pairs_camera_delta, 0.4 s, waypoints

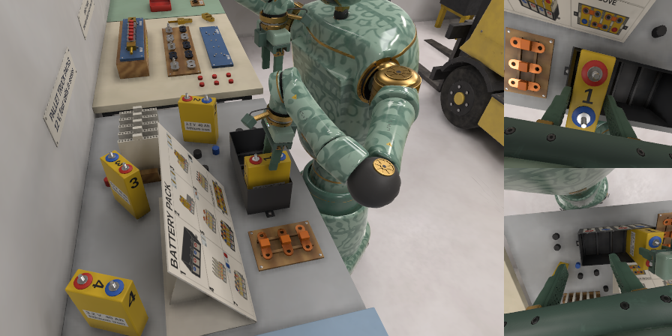R 52 -266 963, -1 73 68, 37 63 -68, 64. L 47 -26 926, -14 74 66, -23 -67 70, 51. Base. Camera 772, 1 -74 -68

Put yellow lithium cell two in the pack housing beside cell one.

R: position x=-96 y=+0 z=+57 rotation rx=-0.4 ry=+8.9 rz=+8.3 | L: position x=+7 y=-17 z=-57 rotation rx=+0.4 ry=+0.5 rz=-0.6 | base forward=+0 left=+0 turn_left=+0.0
